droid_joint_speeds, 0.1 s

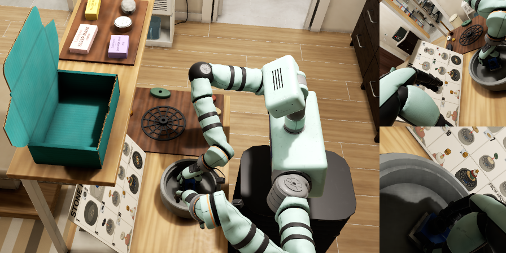R joints 117 21 -91 114 93 -98 147, 391 100 34, -1 0 -100, 99 12 0, 31, tips 13 16 105, 21 60 106, 5 60 105. L joints 112 114 -64 107 165 -102 11, 380 352 312, 0 0 -100, -65 76 0, 81, tips 13 10 103, 18 -89 104, 3 -90 105. Torso joints 189. Base. Camera 389 893 1345, 1 -63 -78, -100 -7 4

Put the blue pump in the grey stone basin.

[0.00, 0.00, 0.00, 0.00, 0.00, 0.00, 0.00, 0.67, -0.006, -0.121, 0.027, 0.007, 0.064, 0.013, 0.004, 0.058, 0.014, 0.00, 0.00, 0.00, 0.00, 0.00, 0.00, 0.00, 0.00, 0.000, 0.000, 0.000, 0.000, 0.000, 0.000, 0.000, 0.000, 0.000, 0.000, 0.000, 0.000, 0.00]
